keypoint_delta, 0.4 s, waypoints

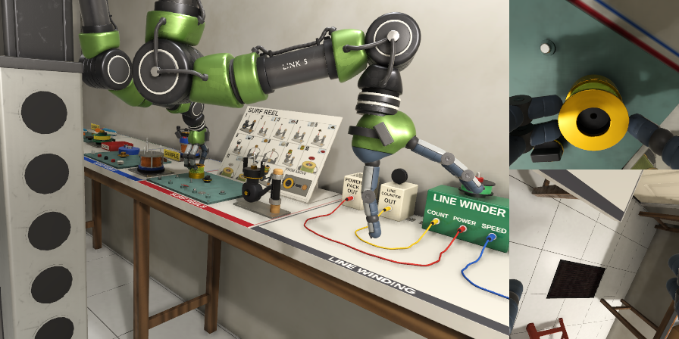R 250 153 539, 52 82 -24, 81 -56 -14, 126, tips 0 -75 146, 12 74 147, -12 74 147. L -188 303 1379, 0 100 0, 32 0 95, 51, tips 0 35 132, 12 -33 133, -12 -33 133. Base. Camera 338, 1 21 98, 100 -7 0

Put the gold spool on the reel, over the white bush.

Ri500500500m500500500 L499496500495499484506499516t500492499i500506498m500506498 B500500500
